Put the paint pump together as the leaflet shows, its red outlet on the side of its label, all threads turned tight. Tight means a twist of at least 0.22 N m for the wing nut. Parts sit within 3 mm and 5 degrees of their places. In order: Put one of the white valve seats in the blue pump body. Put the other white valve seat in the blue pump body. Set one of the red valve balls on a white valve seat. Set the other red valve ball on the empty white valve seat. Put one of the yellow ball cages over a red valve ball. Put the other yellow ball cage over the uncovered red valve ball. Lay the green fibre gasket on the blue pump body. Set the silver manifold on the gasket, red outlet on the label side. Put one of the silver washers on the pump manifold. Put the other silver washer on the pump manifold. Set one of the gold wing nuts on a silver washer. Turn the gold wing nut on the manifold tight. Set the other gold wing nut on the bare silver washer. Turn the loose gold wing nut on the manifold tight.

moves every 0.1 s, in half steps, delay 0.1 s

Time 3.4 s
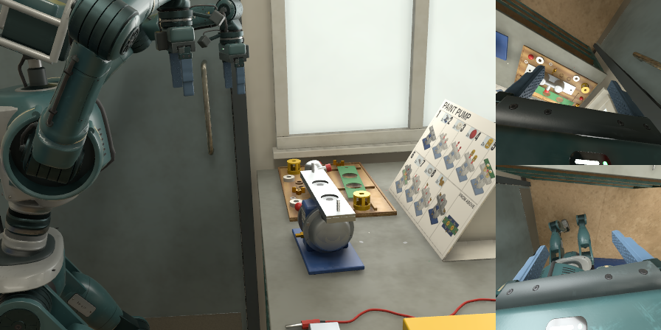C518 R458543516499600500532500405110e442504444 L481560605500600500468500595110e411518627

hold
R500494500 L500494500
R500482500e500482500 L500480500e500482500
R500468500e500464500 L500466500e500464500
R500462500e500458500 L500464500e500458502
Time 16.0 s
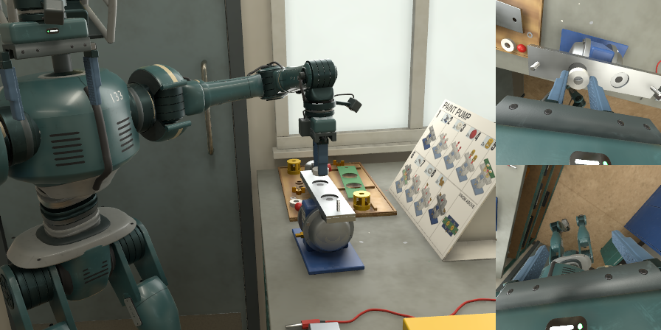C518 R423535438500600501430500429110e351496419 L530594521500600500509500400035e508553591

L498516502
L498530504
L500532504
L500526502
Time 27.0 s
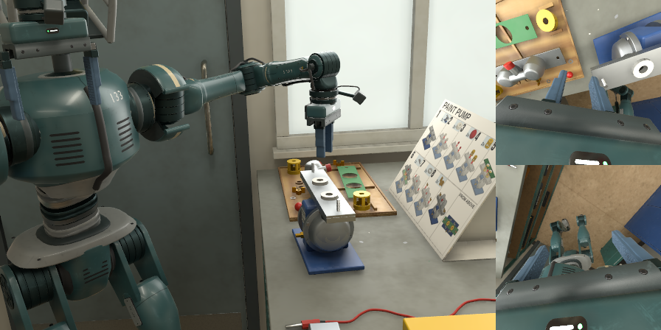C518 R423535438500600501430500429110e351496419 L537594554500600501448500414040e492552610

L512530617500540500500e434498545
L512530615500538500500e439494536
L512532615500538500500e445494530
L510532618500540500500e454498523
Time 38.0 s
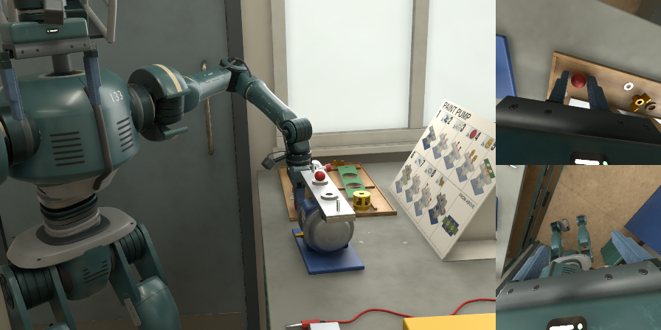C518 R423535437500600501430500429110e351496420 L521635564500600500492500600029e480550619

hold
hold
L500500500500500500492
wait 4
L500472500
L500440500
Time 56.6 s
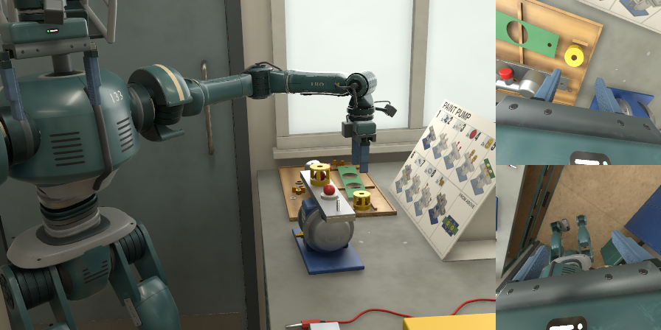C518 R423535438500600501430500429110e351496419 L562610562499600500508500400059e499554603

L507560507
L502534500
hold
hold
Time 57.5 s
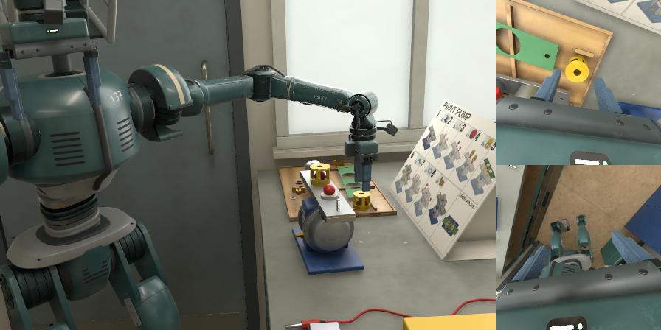C518 R423535437500600501430500429110e351496419 L563622564500600500508500400059e499555603

L500548500
L500542500
L500530502
L500516500
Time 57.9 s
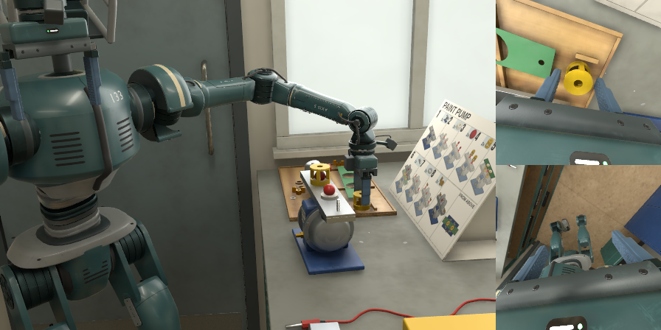C518 R423535437500600501430500429110e351496419 L563631565500600500508500400059e501557602

hold
hold
L500500500500500500480
hold
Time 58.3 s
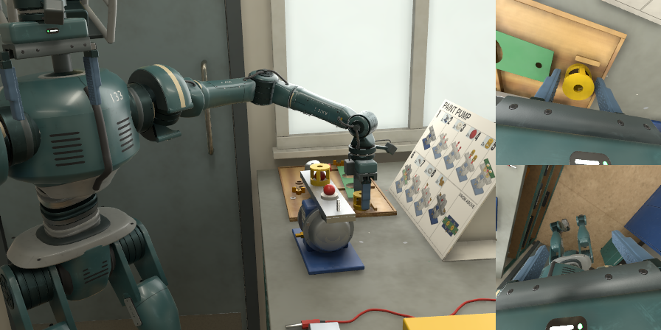C518 R423535437500600501430500429110e351496419 L563633565500600500508500400059e501557601

hold
hold
hold
hold
L500476500500500500492
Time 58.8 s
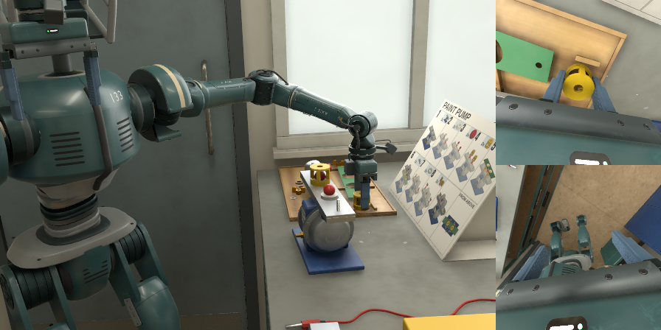C518 R423535438500600501430500429110e351496419 L563634565500600500508500400044e501557601

L500448500
L498420498
L495404492
L490398479
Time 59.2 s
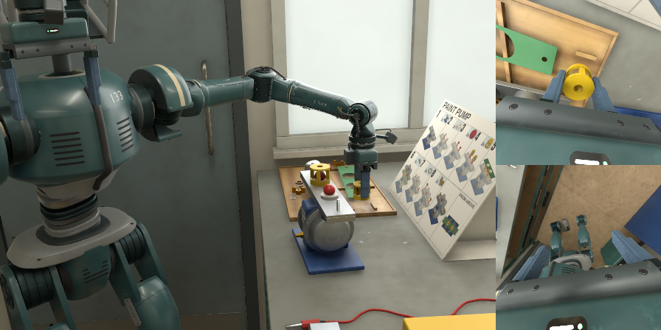C518 R423535438500600501430500429110e351496419 L563623564500600500508500400044e499555603

L482402462
L472414442
L464428425
L461442413
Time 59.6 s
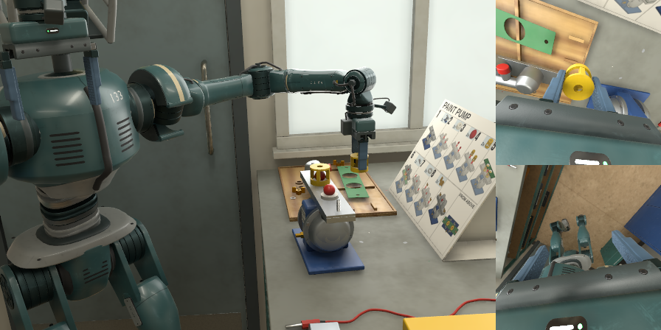C518 R423535438500600501430500429110e351496419 L559602557500600500508500400044e500554603

L459452408
L456458406
L454460406
L454458406500498500500e536508438
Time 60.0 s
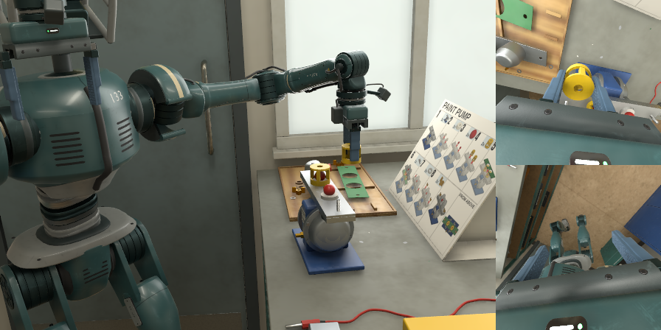C518 R423535438500600501430500429110e351496419 L550591537500600500508500400044e506557594

L456458406e535498432
L456458404e533482430
Re498500500 L456462406e527470433
Re498500500 L457476410e522464438
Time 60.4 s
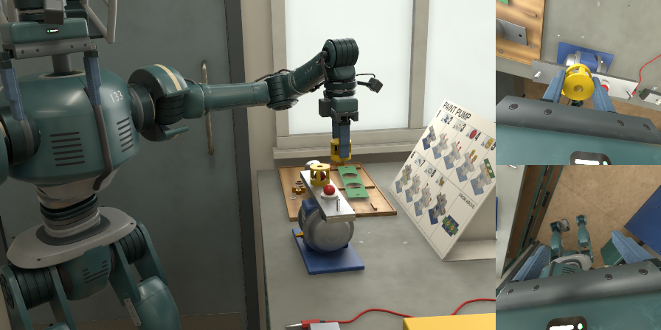C518 R423535438500600501430500429110e351496419 L540582517500600500509500400044e513557580

Re498500500 L462498417e515466448
L475524446e507478469
L490542477
L497542494
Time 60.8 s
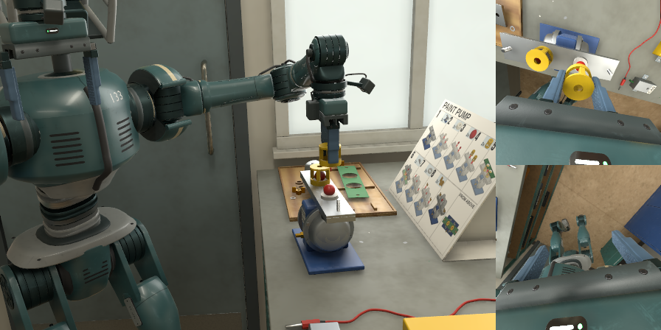C518 R423535437500600501430500429110e351496420 L533581500501600501509501400044e517550569

L500530500
L500514502
hold
hold
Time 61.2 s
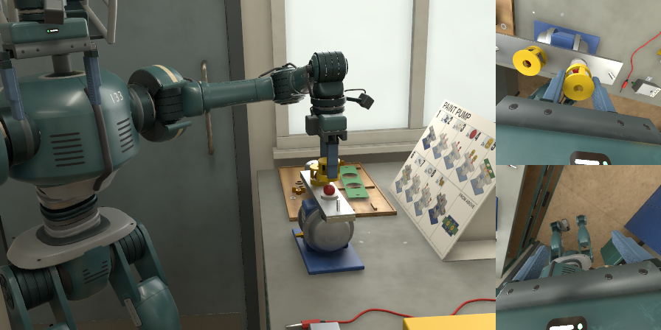C518 R423535437500600501430500429110e351496420 L532588499500600500509500400044e517552570

hold
L502516498
L502532498
L500538500
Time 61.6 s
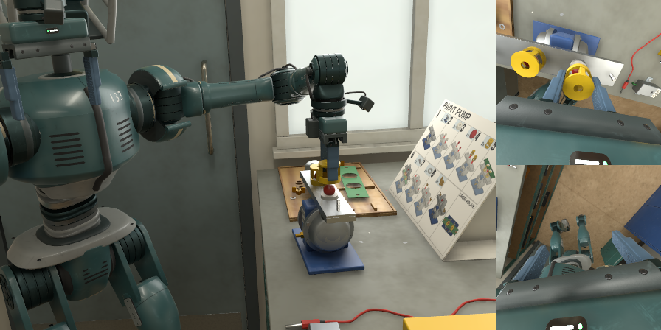C518 R423535438500600501430500429110e351496420 L532590499500600500509500400044e517553570

L500534500
L500528500
L500520500
L500510500
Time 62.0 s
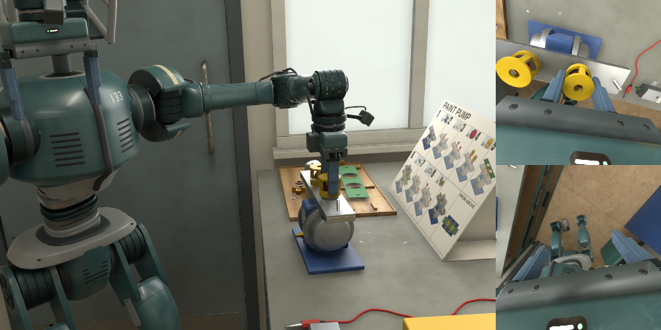C518 R423535438500600501430500429110e351496420 L532596499500600500509500400044e516555571

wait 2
L500506500
L502504502
L500504502
hold
L498504502
L496504502
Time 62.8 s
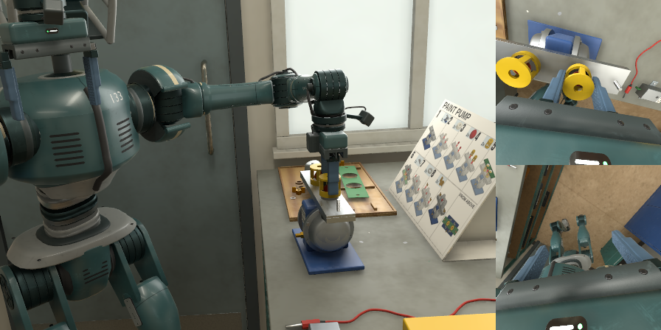C518 R423535437500600501430500429110e351496420 L532596499500600500509500400044e516555571

L496504500
L498504498
L500504498
L502502498
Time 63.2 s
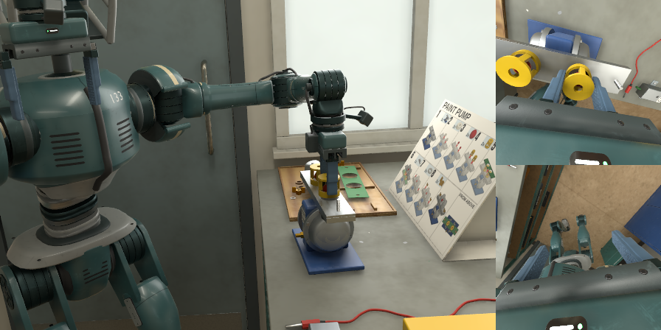C518 R423535438500600501430500429110e351496420 L532596499500600500509500400044e516555572

L504500498
L504498500
L502500502
hold
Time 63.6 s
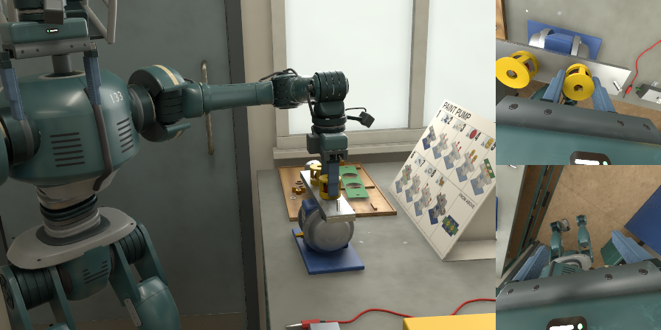C518 R423535438500600501430500429110e351496420 L533597499500600500509500400044e516555571

L498500502
hold
hold
hold
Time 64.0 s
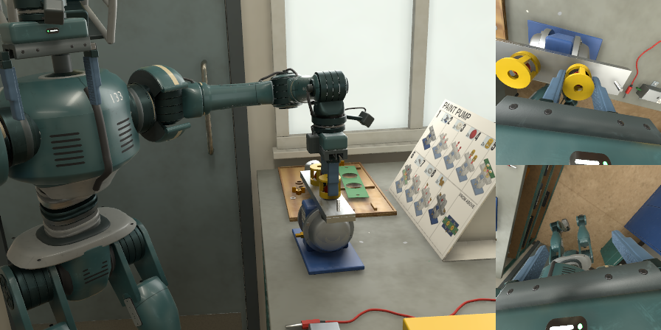C518 R423535438500600501430500429110e351496420 L532597499500600500509500400044e516555571

L500506500
L500510500
hold
L500502500500500500510
hold
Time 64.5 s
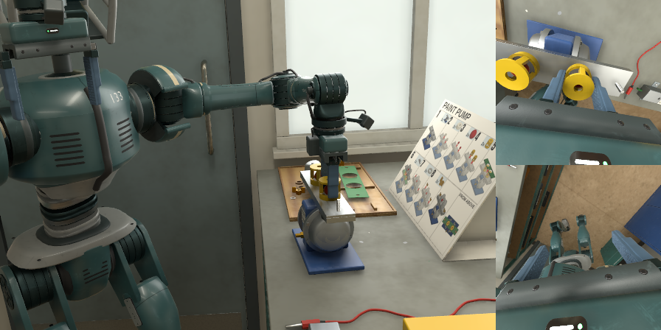C518 R423535438500600501430500429110e351496420 L532598499500600500509500400044e516556572

hold
hold
L500496500
L500474500
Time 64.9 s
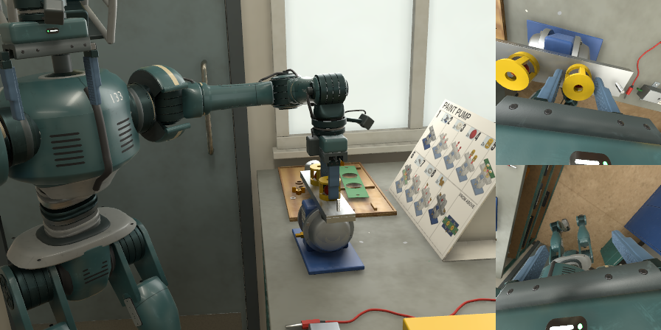C518 R423535438500600501430500429110e351496420 L532598499500600500509500400054e516556572

L500448502500500500518
L504428518500504500500
L510424541500514500500
L521454572500530502500
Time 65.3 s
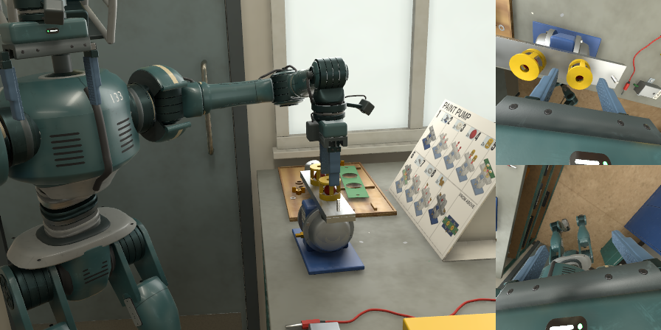C518 R423535437500600501430500429110e351496420 L533588501500600500508500400072e516553571

L530490599500546502500
L533514611500552500500
L533522611500550498500
L531524609500548500500
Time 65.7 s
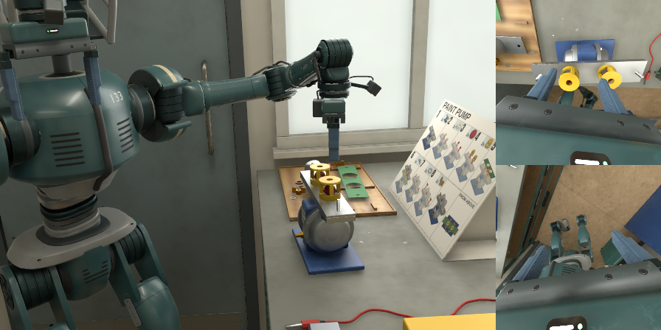C518 R423535438500600501430500429110e351496420 L538584520500600500478500402072e511553586

L531524611502548500500
L533522611502550500500
L533522611500550500500
L533522609500550500500
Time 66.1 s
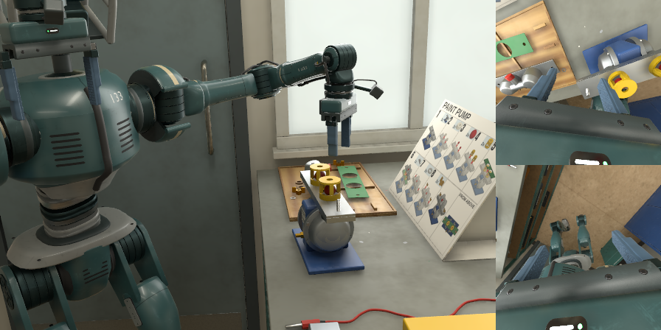C518 R423535438500600501430500429110e351496420 L545589544500600500445500417072e501553601

L531524611500548498500
L531524609500548498500
L533522611500550500500e473502527
L533522611502550500500e476504521
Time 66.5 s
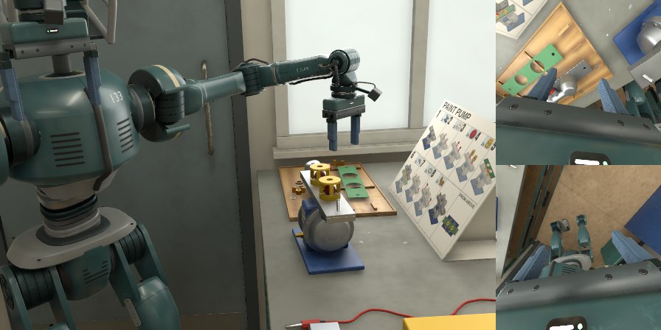C518 R423535438500600501430500429110e351496420 L552594568500600500419500441072e491552611

L533524609502550498500e483502514
L531526609500550500500
L531532607500550500500
L528550598502550500500
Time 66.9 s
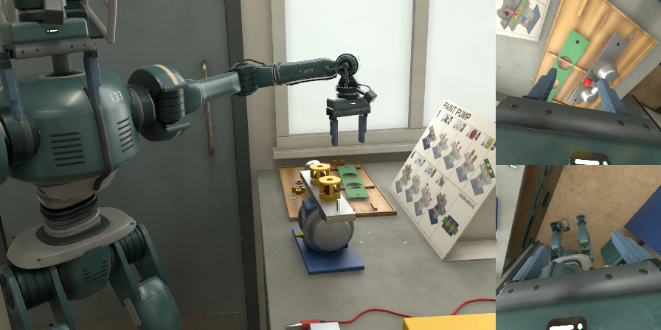C518 R423535438500600501430500429110e351496419 L559599592500600500403500475072e488553613

L526570582502544498500
L518588557500528498500
L512598535
L506586516
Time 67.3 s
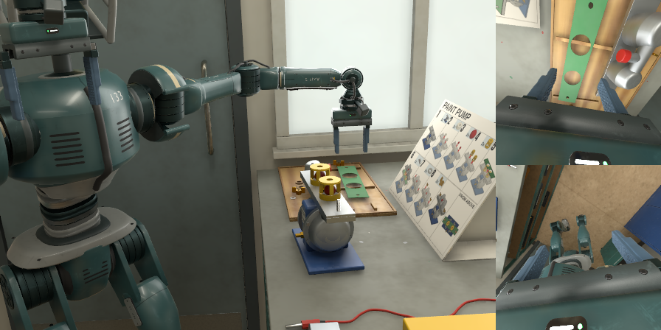C518 R423535438500600501430500429110e351496419 L564613610500600500400500504072e490553612

L502564504
L500534500
L500512500
hold
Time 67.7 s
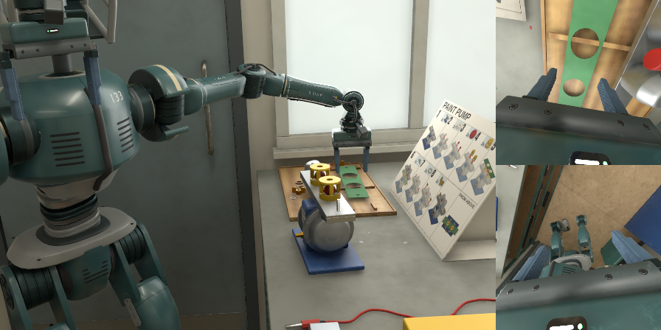C518 R423535437500600501430500429110e351496419 L565628613500600500400500505072e492554610

hold
L502514498
L502528496
L500532498
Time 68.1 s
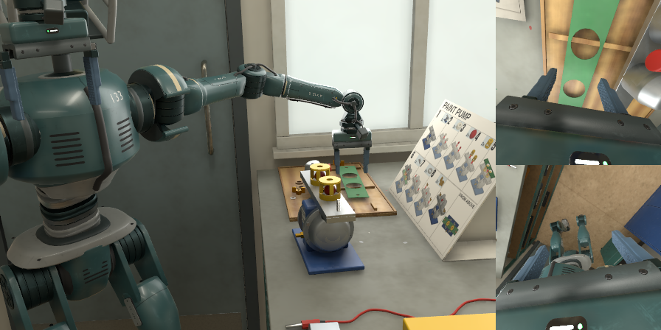C518 R423535438500600501430500429110e351496420 L565629612500600500400500505072e493554609

L500526500
L500514500
L500504500
hold
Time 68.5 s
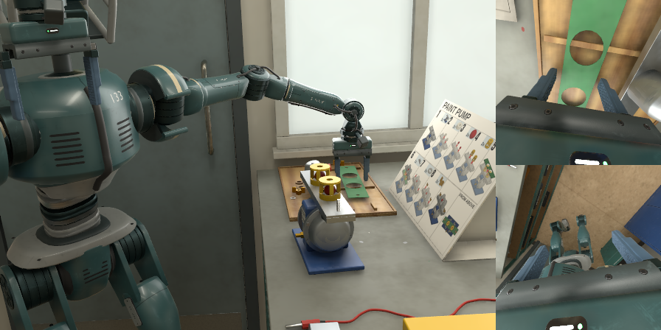C518 R423535438500600501430500429110e351496420 L565634612500600500400500505072e494555608

L500500500502500500481
L500500500
hold
hold
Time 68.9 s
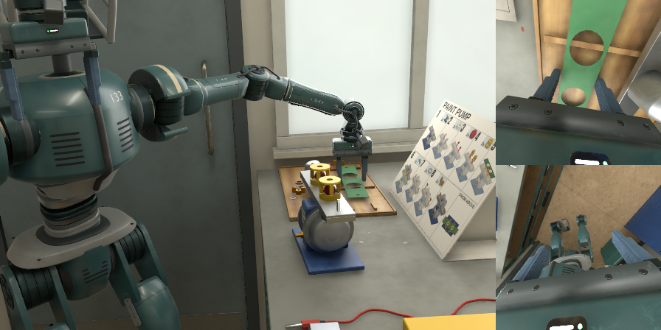C518 R423535437500600501430500429110e351496420 L565634612500600500400500505058e494555608

hold
hold
L500500500500500500494
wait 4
L500474500
L500444500
L500414498
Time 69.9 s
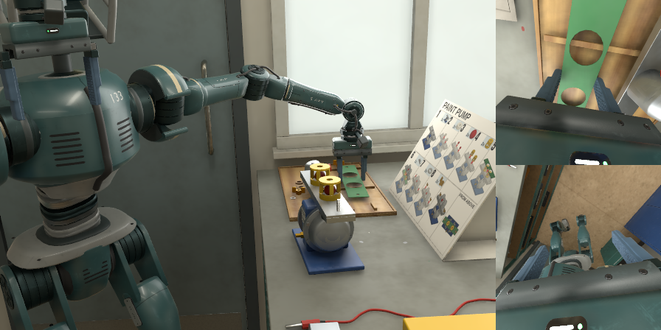C518 R423535438500600501430500429110e351496420 L565634612500600501400500505057e494554609

L498396496e482496518
L495388486e485498514
L489390471498500502500e491498507
L480404446498498502500e493498507
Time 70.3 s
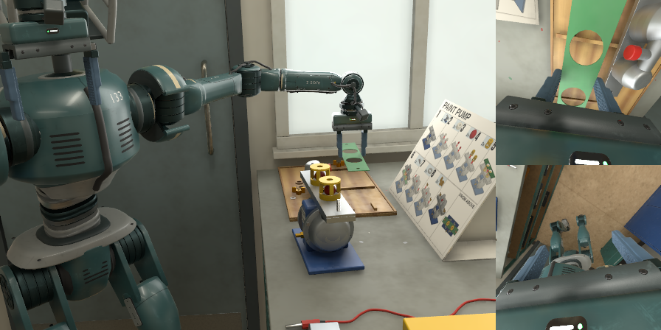C518 R423535437500600501430500429110e351496420 L565614611501600501400501505057e490553612

L472424420500496502500e492500505
L468450401500496500500e496500502
L463470391500496500500e500502502
L461478387500494502500
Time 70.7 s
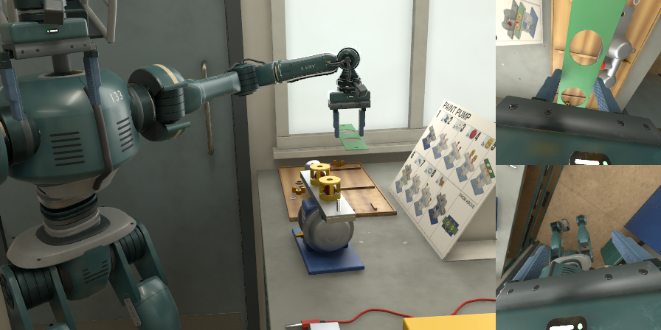C518 R423535437500600501430500429110e351496419 L560594595501600500400501503057e488553613

L462480385
L462484383498496502500
L460484385498496502500
L460482385498496502500
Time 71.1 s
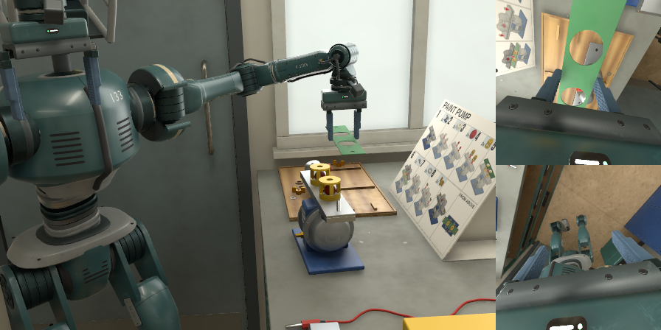C518 R423535438500600501430500429110e351496419 L552590571500600501400500499057e491553611

L461482387500496500500
L463482387500494500500
L463482389
L463482387498496502500
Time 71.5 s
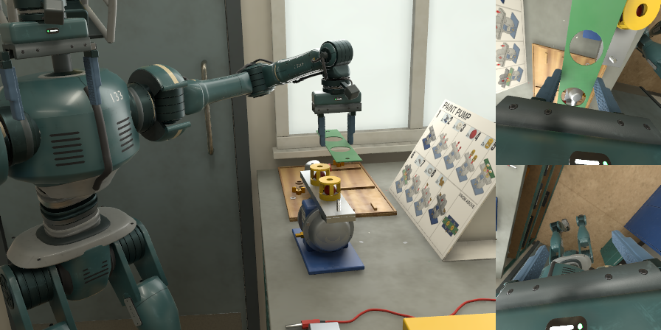C518 R423535438500600501430500429110e351496419 L543586546500600501400500496057e499553603

L461482387498494502500
L463482389e543492425
L466488399500496500500e539486424
L475510428
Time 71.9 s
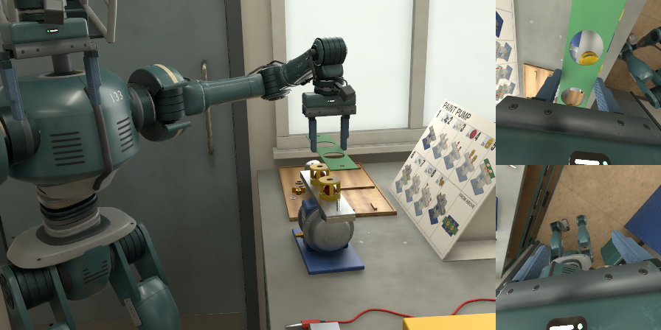C518 R423535438500600501430500429110e351496419 L536583525499600500400499492057e510552588

L486532459
L494536482
L500528496
L500514500
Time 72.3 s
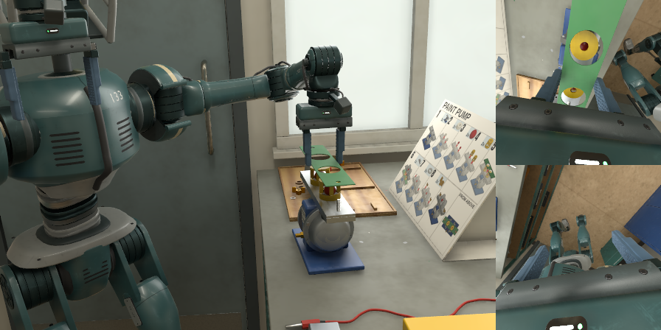C518 R423535438500600501430500429110e351496419 L531587511499600501400499491057e513552581

hold
hold
hold
L502504502500498500500
L504506504
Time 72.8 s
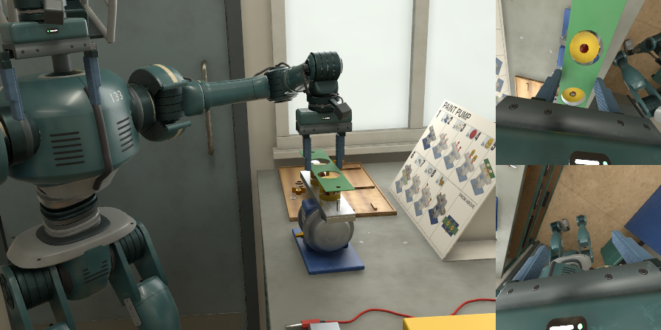C518 R423535438500600501430500429110e351496419 L531588511499600500400499491057e513553581

L502506504
hold
L500504500
L500508500
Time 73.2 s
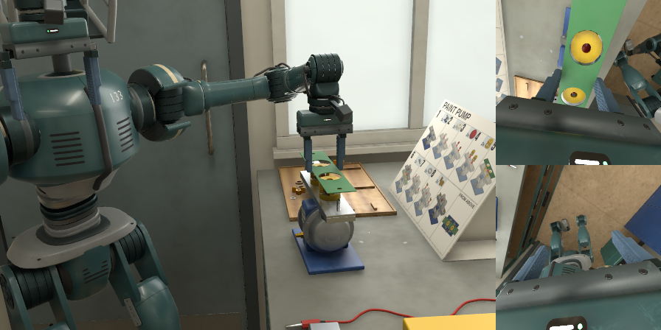C518 R423535438500600501430500429110e351496419 L531590511499600500400499490057e513553582

L500512500
L500512500
L500508500
hold
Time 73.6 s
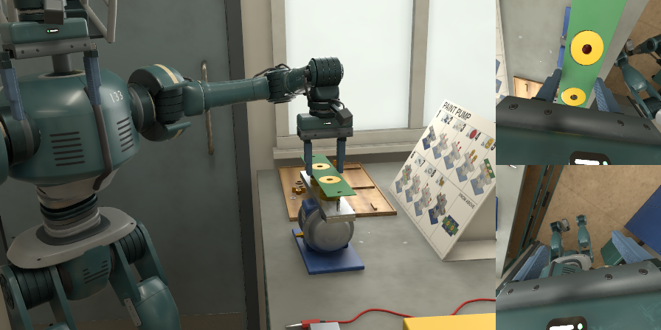C518 R423535438500600501430500429110e351496419 L531592511499600500400499490057e513554582

hold
hold
L500502500
L500506500502500500500
L500512500
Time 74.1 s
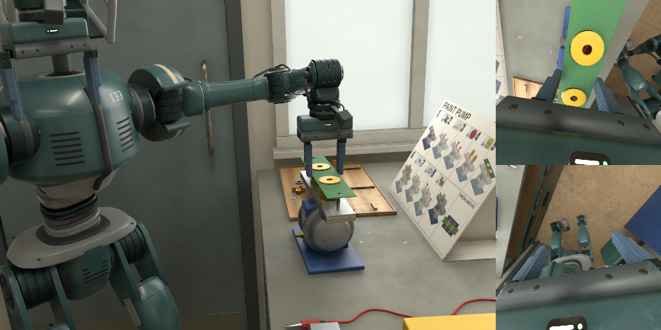C518 R423535437500600501430500429110e351496419 L531592512499600501400499490057e513554582

L500516500
L500518500
L500518500
hold
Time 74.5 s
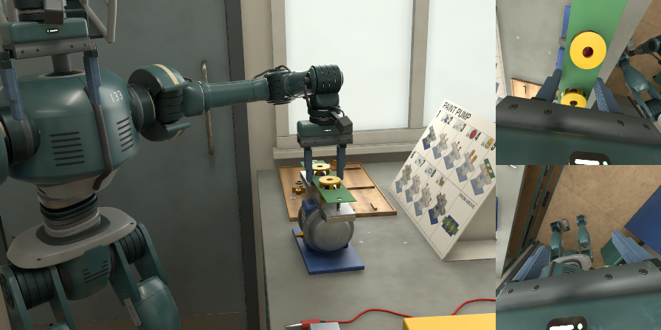C518 R423535438500600501430500429110e351496419 L531596511499600500400499490057e513554582

L500506502
hold
hold
L500490500508500501500
L500478500514500501500
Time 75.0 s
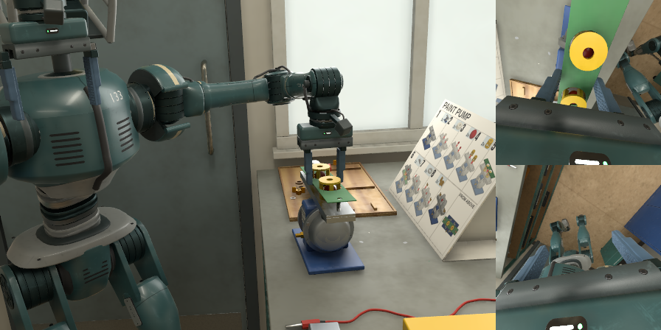C518 R423535437500600501430500429110e351496419 L531597511499600500400499490057e512555583

L500482500510500501500
L500494500
L500502500
L500506500
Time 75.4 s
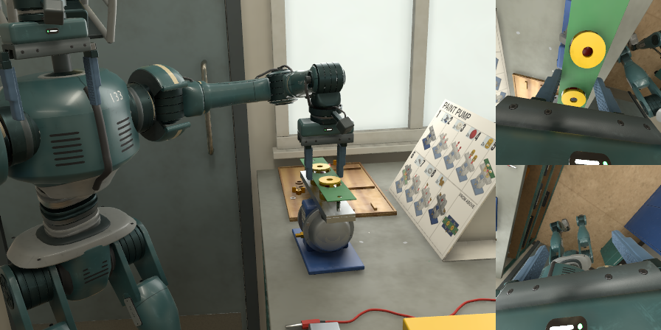C518 R423535437500600501430500429110e351496419 L531594512498600507401499490057e514554579

L498506500
hold
L498502500
hold
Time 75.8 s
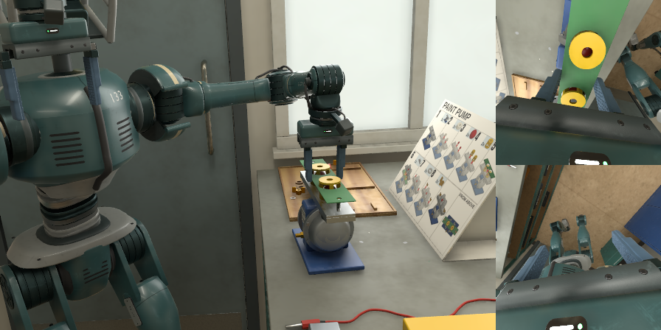C518 R423535437500600501430500429110e351496419 L531595512498600507400499490057e514554579

L502502498
hold
L502502498
L504502500
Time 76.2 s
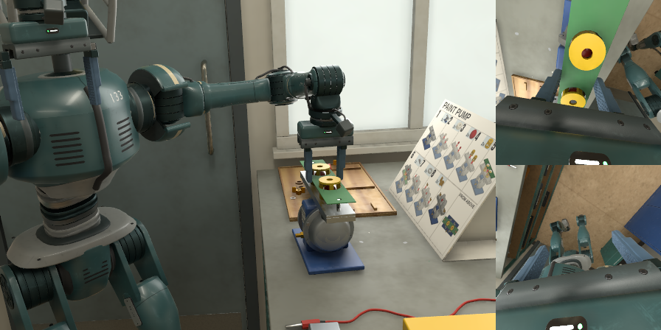C518 R423535437500600501430500429110e351496419 L531595511498600507400499490057e514555579

L504502502
L502502504
hold
L500502504
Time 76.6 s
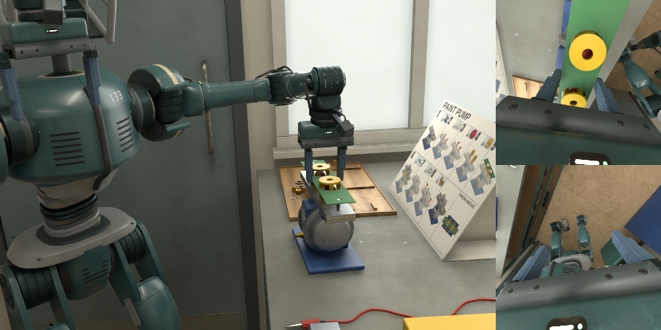C518 R423535437500600501430500429110e351496419 L531595511498600507400499491057e514555579

hold
L500504500
L500510500
L500514500
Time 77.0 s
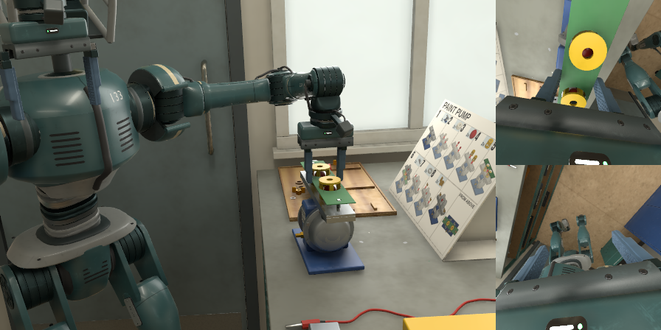C518 R423535438500600501430500429110e351496419 L531596512498600507400499491057e514555579

L502510500
hold
hold
L500506500
L500512500502498500500
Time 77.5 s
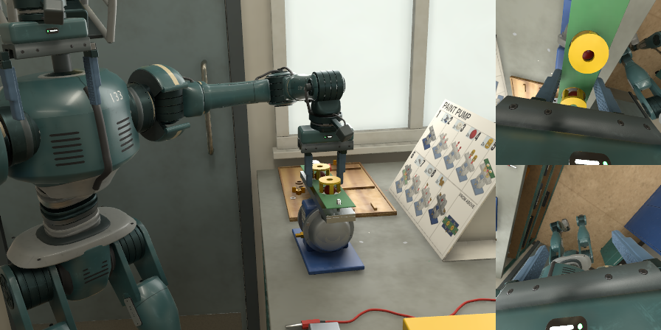C518 R423535438500600501430500429110e351496419 L531598512498600507400499491057e514555580

L502516500
L502514500
L500510502
L500504502
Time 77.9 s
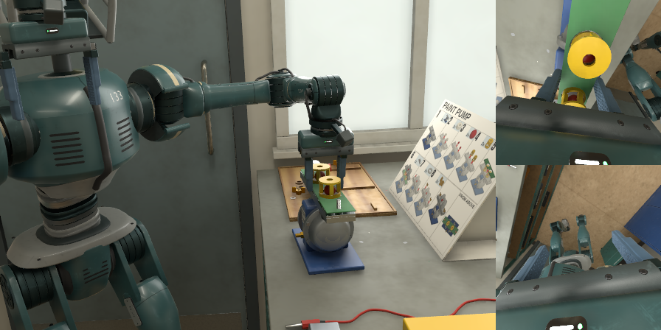C518 R423535437500600501430500429110e351496419 L531600511498600508400499491057e514556579

hold
hold
L500504502502500500510
hold
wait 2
